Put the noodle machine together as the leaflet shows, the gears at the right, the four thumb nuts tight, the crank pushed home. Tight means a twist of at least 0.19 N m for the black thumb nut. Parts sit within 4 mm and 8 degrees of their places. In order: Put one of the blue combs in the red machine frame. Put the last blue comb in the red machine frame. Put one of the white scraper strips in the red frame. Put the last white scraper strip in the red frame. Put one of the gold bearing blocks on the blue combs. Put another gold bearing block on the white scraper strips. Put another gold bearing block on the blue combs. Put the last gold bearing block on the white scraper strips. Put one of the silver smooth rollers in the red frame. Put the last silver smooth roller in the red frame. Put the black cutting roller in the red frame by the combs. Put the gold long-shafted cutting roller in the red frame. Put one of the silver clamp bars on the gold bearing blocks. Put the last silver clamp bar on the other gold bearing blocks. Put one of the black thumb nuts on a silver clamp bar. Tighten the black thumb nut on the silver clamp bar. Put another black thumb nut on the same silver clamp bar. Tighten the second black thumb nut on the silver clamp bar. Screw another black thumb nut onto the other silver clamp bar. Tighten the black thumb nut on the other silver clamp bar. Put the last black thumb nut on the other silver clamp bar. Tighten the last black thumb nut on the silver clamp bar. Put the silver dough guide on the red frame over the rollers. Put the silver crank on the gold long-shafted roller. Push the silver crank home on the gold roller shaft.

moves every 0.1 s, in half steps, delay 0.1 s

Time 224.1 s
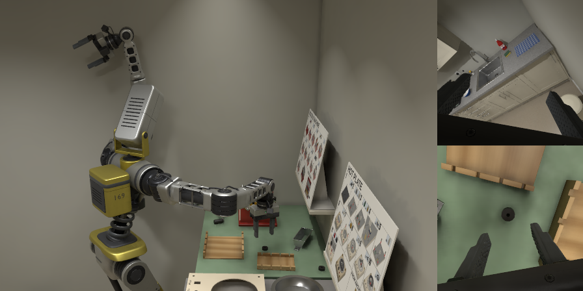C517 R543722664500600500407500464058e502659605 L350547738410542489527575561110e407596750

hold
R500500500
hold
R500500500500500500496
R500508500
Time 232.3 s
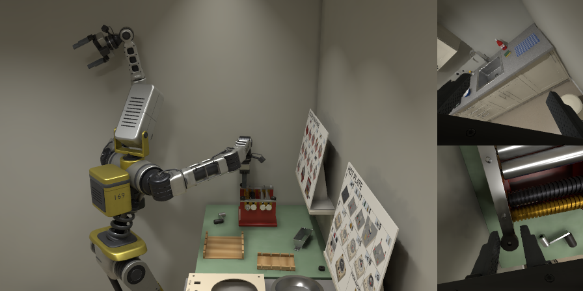C517 R528705756500600500496500400030e508649686 L350547738410542489527575561110e408596750

R459500509
R458498497
R478498487
R513500483
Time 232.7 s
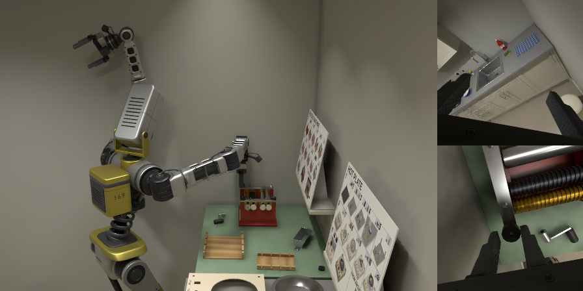C517 R522705757500600500496500400030e507648687 L350547738410542489527575561110e408596750

R542500489
R542500503
R523502514
R485502518
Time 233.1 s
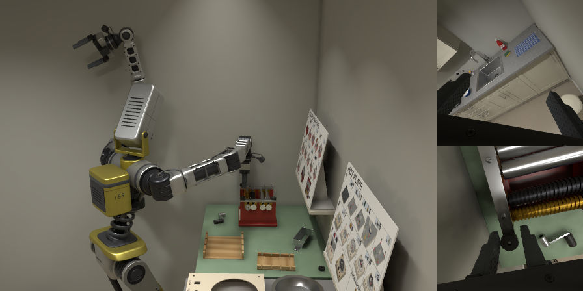C517 R528704756500600500496500400030e508649686 L350547738410542489527575561110e408596750

R457500510
R457498498
R479498485
R513498483
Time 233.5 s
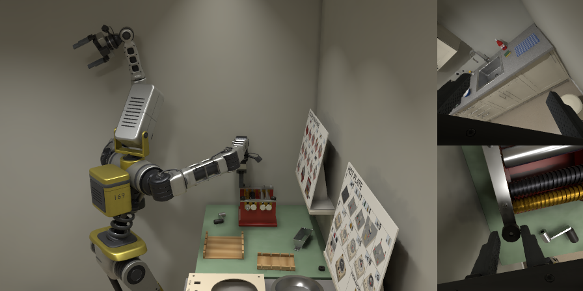C517 R522705757500600500496500400030e507649687 L350547738410542489527575561110e408596750

R543500490
R542500503
R520502514
R487500517
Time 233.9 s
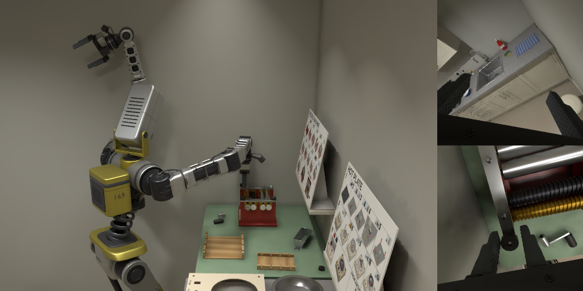C517 R528705756500600500496500400030e508649686 L350547738410542489527575561110e408596750

R460500510
R458498497
R476498487
R513500483
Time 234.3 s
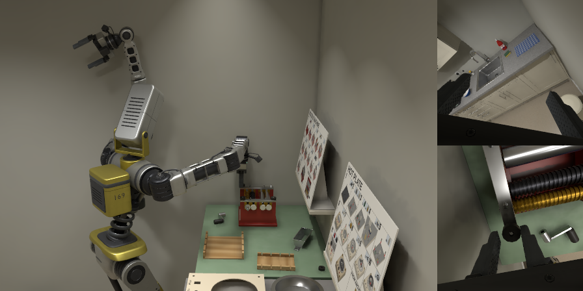C517 R522705757500600500496500400030e507649687 L350547738410542489527575561110e408596750

R543500490
R543502502
R521502515
R485500518
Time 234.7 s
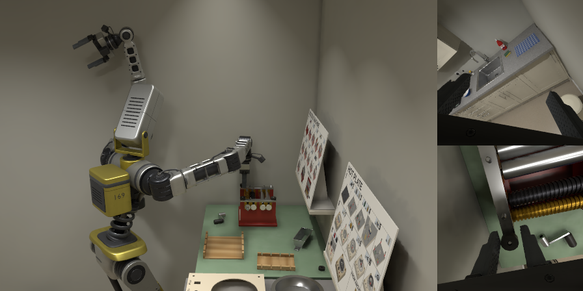C517 R528705756500600500496500400030e508649686 L350547738410542489527575561110e408596750

R457500510
R458498497
R478498487
R513500483
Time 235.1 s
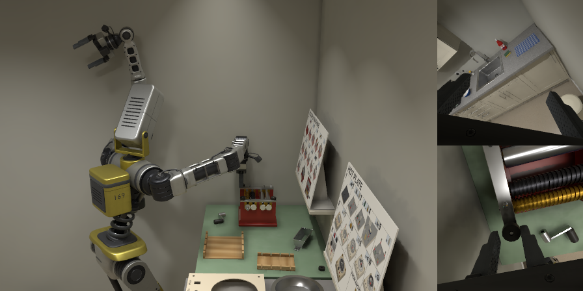C517 R522705757500600500496500400030e507649687 L350547738410542489527575561110e408596750

R542502489
R542502503
R519502516
R485500518
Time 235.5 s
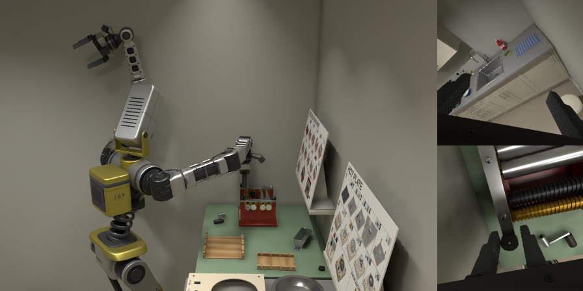C517 R528705756500600500496500400030e508650686 L350547738410542489527575561110e408596750

R459498509
R457498498
R478498487
R515500482
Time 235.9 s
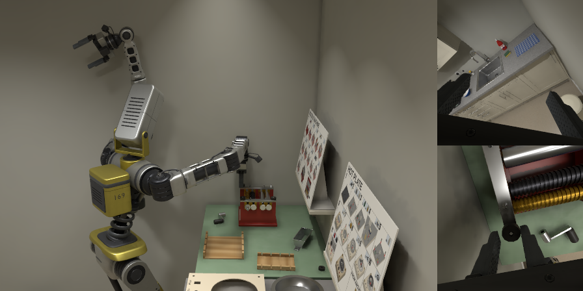C517 R522705757500600500496500400030e507649687 L350547738410542489527575561110e408596750

R542500489
R542502503
R520502514
R485500518
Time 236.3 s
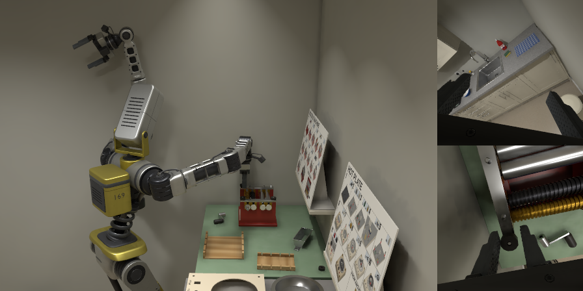C517 R528705756500600500496500400030e508650686 L350547738410542489527575561110e408596750

R458500511
R457498498
R479498485
R513500483
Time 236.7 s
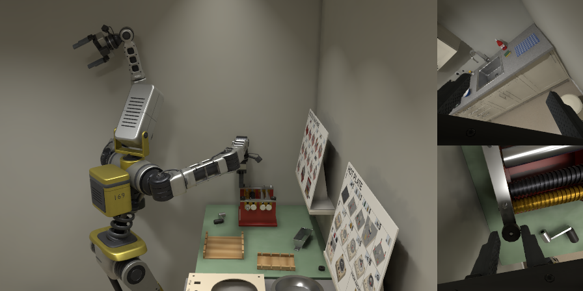C517 R522705757500600500496500400030e507649687 L350547738410542489527575561110e408596750

R540502490
R534502498
R503502505
R487500506
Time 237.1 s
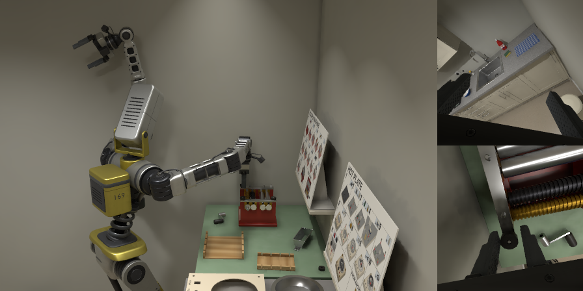C517 R527705756500600501496501400030e508650686 L350547739410542489527575561110e408596750

hold
hold
hold
R511500507
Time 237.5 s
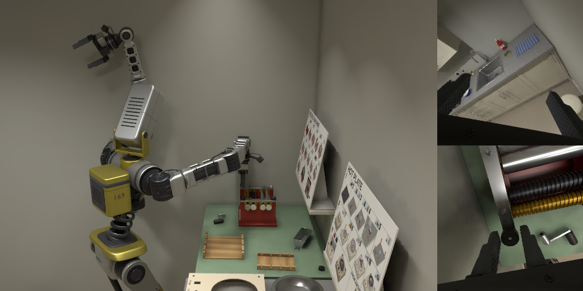C517 R525705756500600500496500400030e508649686 L350547738410542489527575561110e408596750

R519500512
R492502510
R464500506
R465500496
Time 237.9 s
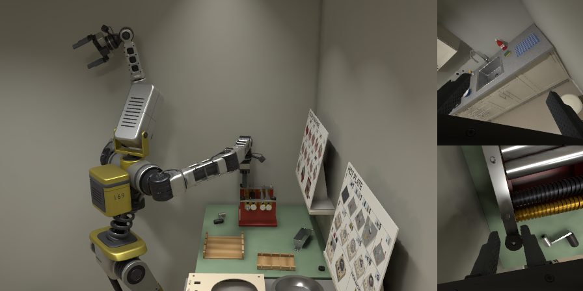C517 R526705757500600499495499400031e507650688 L350547738410542489527575561110e408596750

R486500485
R523500484
R545500494
R535502507
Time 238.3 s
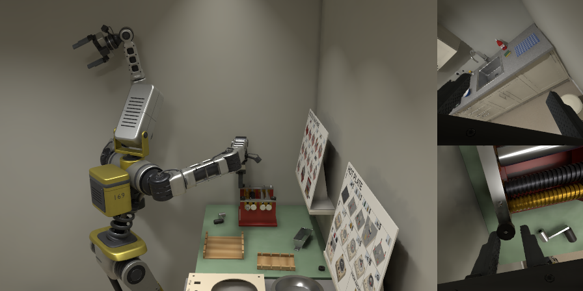C517 R524705756500600501496501400030e508649685 L350547738410542489527575561110e408596750

R510502517
R477500516
R456498505
R462498495
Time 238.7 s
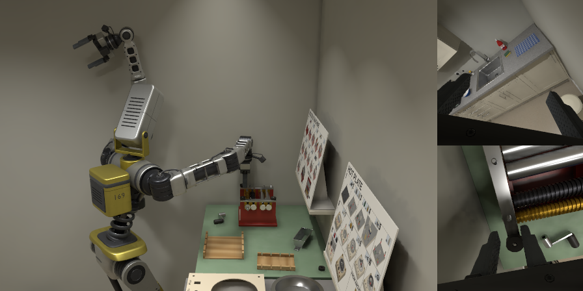C517 R527705757500600499495499400031e507650688 L350547738410542489527575561110e408596750

R488498484
R523500484
R544502492
R536502506
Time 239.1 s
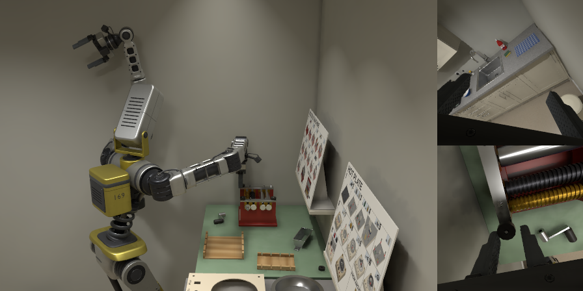C517 R524705756500600501496501400030e508649685 L350547738410542489527575561110e408596750

R512502516
R477500516
R455500506
R462500495
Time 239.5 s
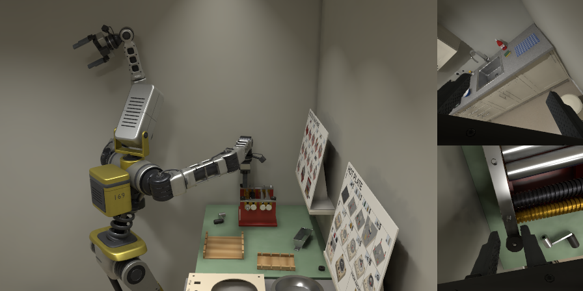C517 R527705757500600500495500400030e507650688 L350547738410542489527575561110e408596750

R486498485
R523498484
R545500494
R536502506
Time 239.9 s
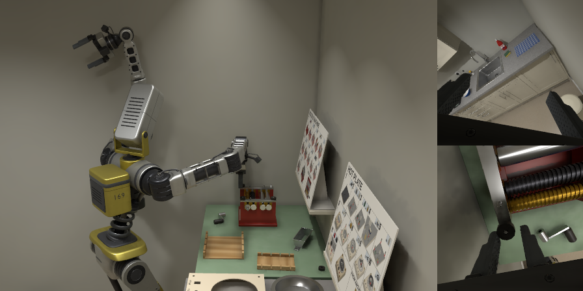C517 R523705756500600501496501400030e508649685 L350547738410542489527575561110e408596750

R510502517
R475500517
R456500505
R462498495e507484481
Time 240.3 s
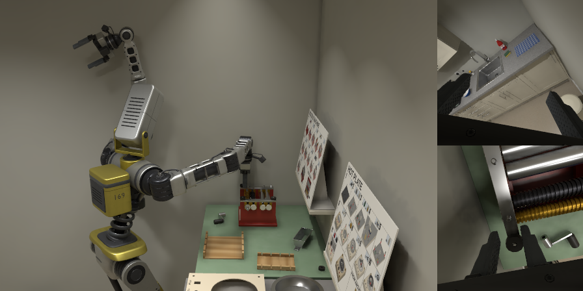C517 R527705757500600499495499400031e507650688 L350547738410542489527575561110e408596750

R488498484
R523500484
R545500494
R536500506
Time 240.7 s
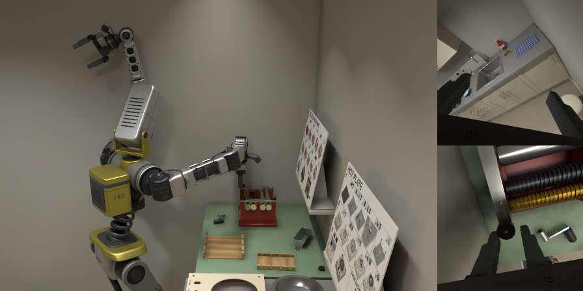C517 R523705756500600500496500400030e508648685 L350547738410542489527575561110e407596750

R512502516
R477502516
R455500506
R462498495
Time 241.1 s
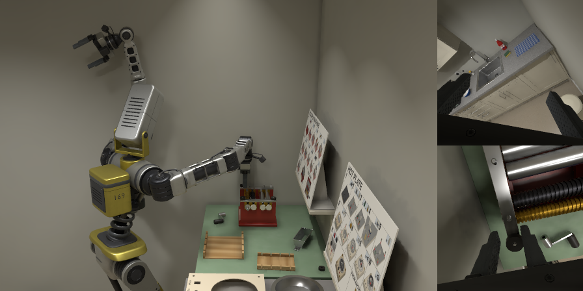C517 R527705757500600500495500400031e506649688 L350547738410542489527575561110e408596750

R486498485
R523500484
R545502494
R541502506
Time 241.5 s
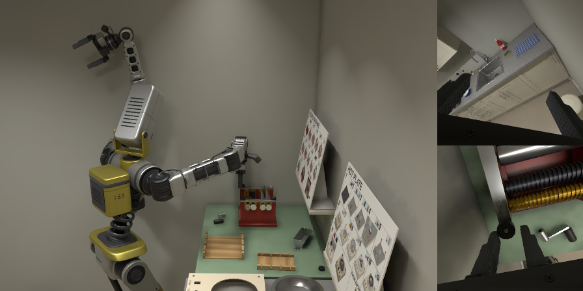C517 R523705756500600501497501400030e508648685 L350547738410542489527575561110e407596750

R513502518
R475500517
R456498505
R459498494
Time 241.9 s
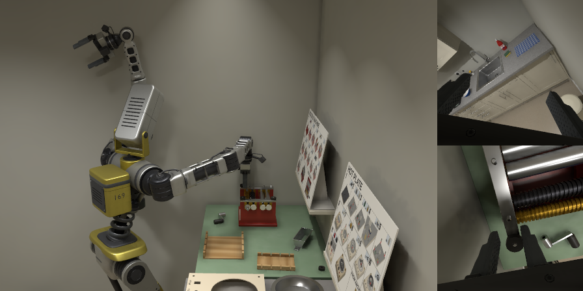C517 R527705757500600500495500400030e506650688 L350547738410542489527575561110e408596750

R483500484
R523500484
R544500492
R526500501
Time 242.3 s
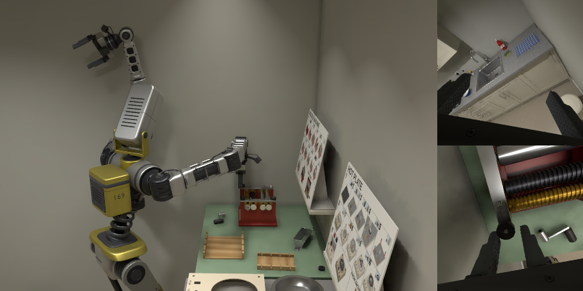C517 R523705756500600501496501400030e508649685 L350547738410542489527575561110e407596750

R494502506500500500470
R485500507500500500500
hold
hold
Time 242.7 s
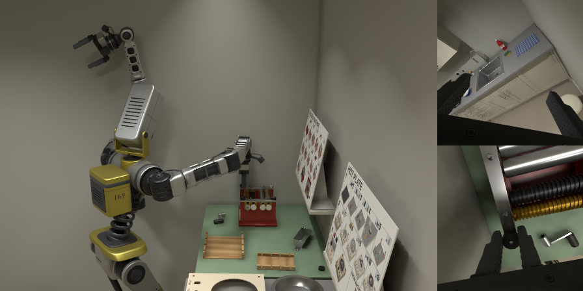C517 R526705757501600501496501400022e508649686 L351547738410542489527575561110e408596750

R491500501
hold
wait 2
R491500501498514501500
R491500501499528503500
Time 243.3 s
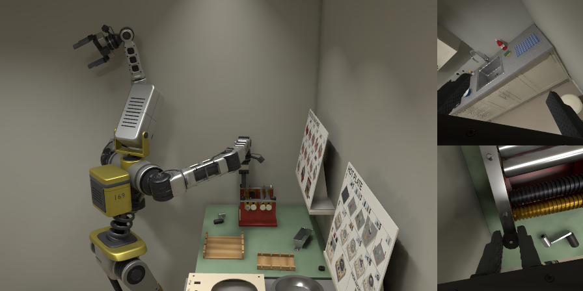C517 R526705757501600501494501400022e508649686 L350547738410542489527575561110e408596750

R489500502499534503500
R489500502499536503500
R490500503499538503500
R490500503499538503500
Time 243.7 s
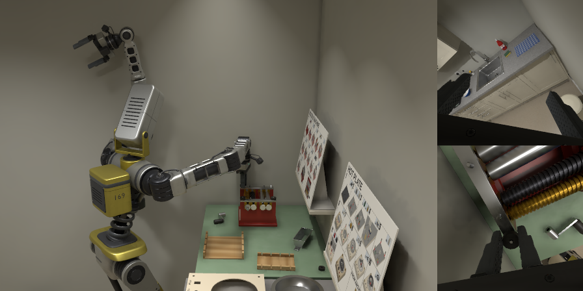C517 R526705756501600500470500405022e507649686 L350547738410542489527575561110e408596750

R490500503501538502500
R491500505501538502500
R491500505501538502500
R492500507501538502500
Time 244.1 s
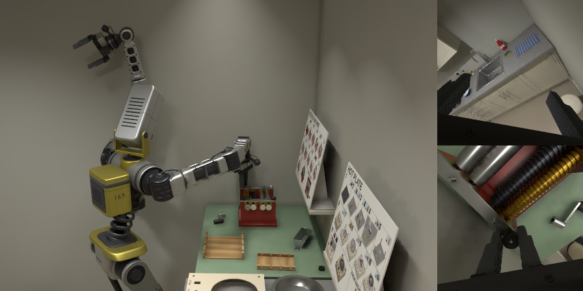C517 R526705756501600500446500416022e507648686 L350547738410542489527575561110e408596750

R492500507502538503500
R492500507502536503500
R492500510501524502500
hold
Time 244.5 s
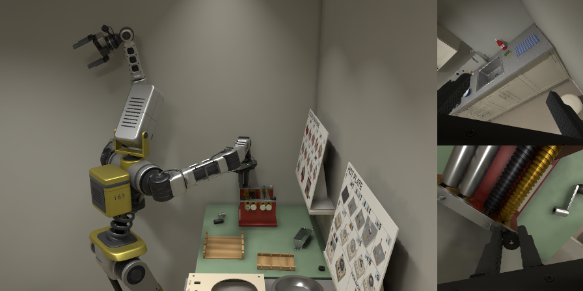C517 R526705755501600499428500431023e507648686 L350547738410542489527575561110e408596750

hold
R499500503500500500500
hold
hold
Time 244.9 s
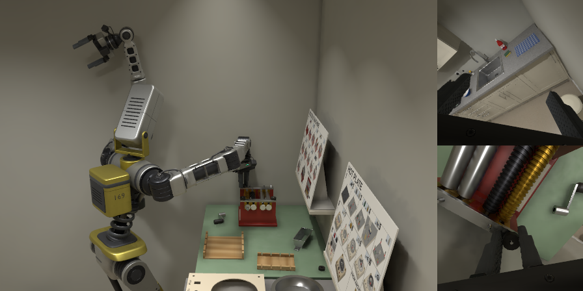C517 R526705755501600498427500432023e507648686 L350547738410542489527575561110e408596750

hold
R500500500500500500500
hold
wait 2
R500500500500500500515
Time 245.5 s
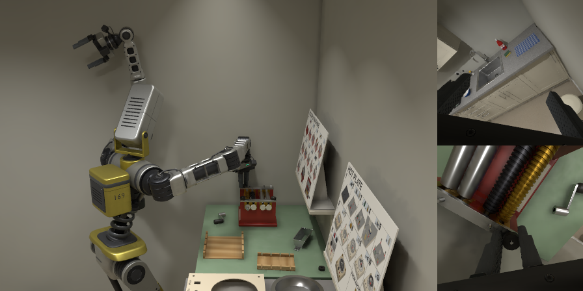C517 R526705755501600498427500431023e507648686 L350547738410542489527575561110e408596750

R500500500500500500513
hold
hold
hold
R498496504501502502500
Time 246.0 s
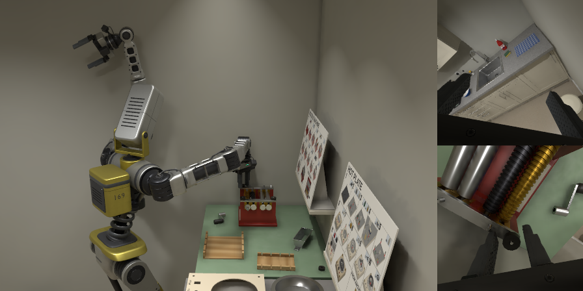C517 R526705755501600498427500431036e507648686 L350547738410542489527575561110e408596750

R494490509504504502500
R495480503
R500472488
R503470463499496498500
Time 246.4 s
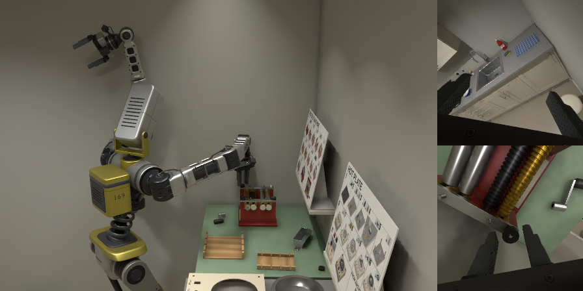C517 R525702756500600500426500433036e507647686 L350547738410542489527575561110e408596750

R507474435498492497503
R512482408495488496500
R515492390494486494500
R515496381493486492500
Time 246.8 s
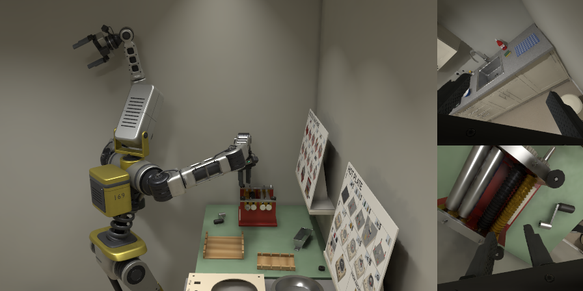C517 R527697739504600498431501428039e512642672 L350547738410542489527575561110e408596750

R515498379491484494504
R520498378491484494500
R528500380493482492503
R533502382492480491500
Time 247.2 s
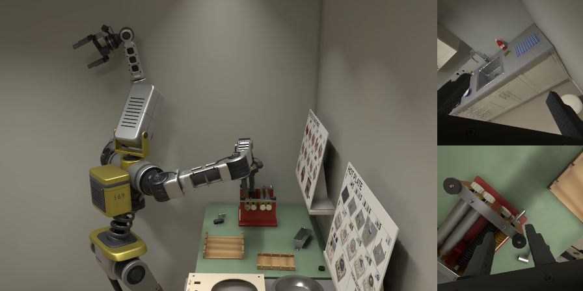C517 R531696713510599494440501420046e515641648 L350547738410542489527575561110e408596750

R539504383492480491500e482512401
R543504385492480491500
R544502387493478488505
R544504387493478488500
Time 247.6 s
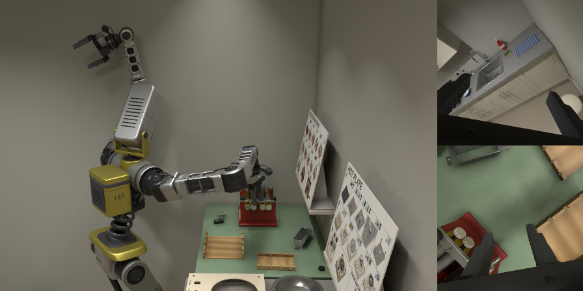C517 R540697687519598491454501411051e511645625 L350547738410542489527575561110e407596750

R545506389495478489500
R546508390495480489500
R549514391494480487504
R553522398495480489500
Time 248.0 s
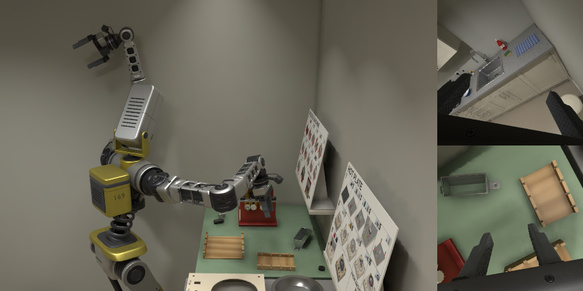C517 R550699662529595491469501405055e502654605 L350547738410542489527575561110e407596750

R559530404497482490500
R567540413498484489500
R573548423498486489503
R579554433498488492500
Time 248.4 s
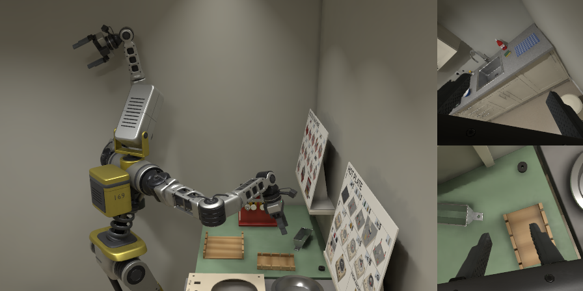C517 R563706641537593494482501402058e492662594 L350547738410542489527575561110e407596750

R584560442499490494500
R581558449500492493500
R571550455500492493500
R555538467499494494500
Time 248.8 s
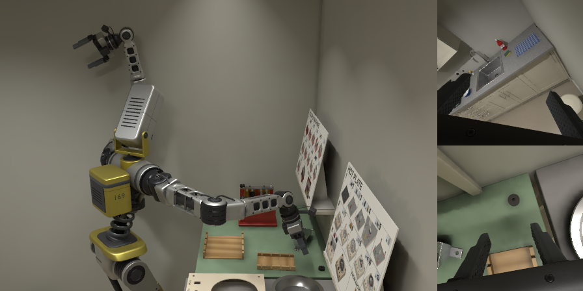C517 R580719628541591496490500401058e493662596 L350547738410542489527575561110e407596750

R538524482500496496500
R519512493
R506504499
hold
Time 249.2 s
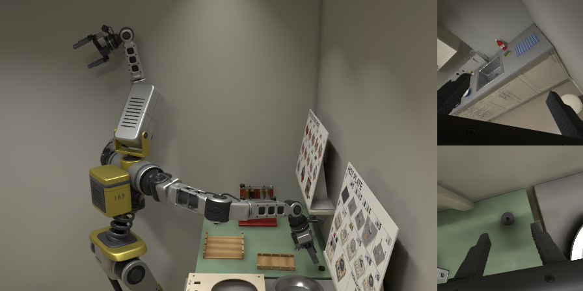C517 R587724623543590497492500400058e497662599 L350547738410542489527575561110e407596750

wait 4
R501500502
hold
hold
R500500500500500500496
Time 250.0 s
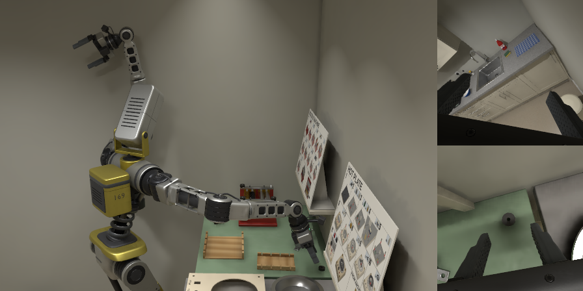C517 R587724624543590497492500400058e497662599 L350547738410542489527575561110e407596750

R503506501500498500500
R509516499500494500488
R516528500500490500500
R520538502500490500497
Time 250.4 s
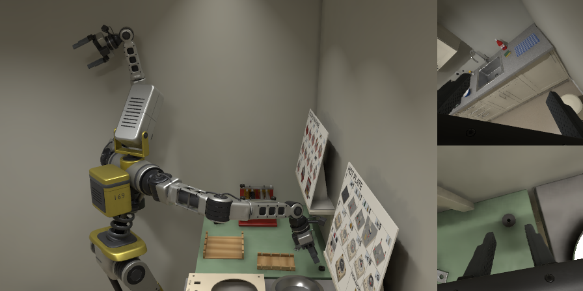C517 R588725624543590498494500400042e498662600 L350547738410542489527575561110e407596750

R522540501500492500500
R519536500
R512526500
R507516500
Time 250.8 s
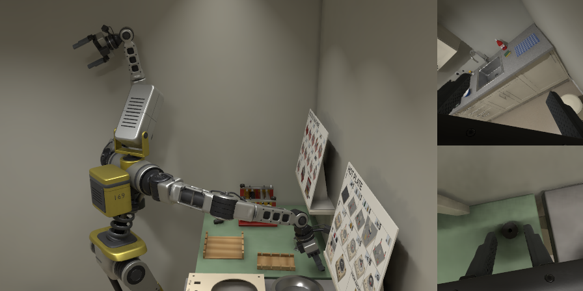C517 R593734624543590500500500400039e502663605 L350547738410542489527575561110e407596750

R504508500
hold
hold
hold
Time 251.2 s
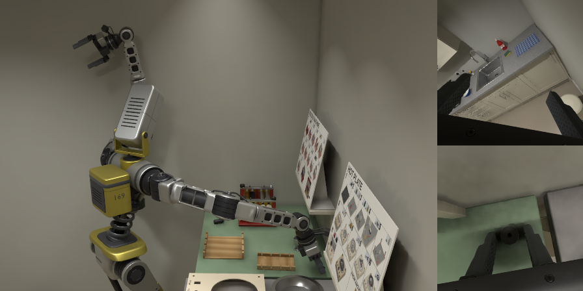C517 R594736624543590500500500400039e504663607 L350547738410542489527575561110e407596750

R500500500499500498461
hold
hold
hold
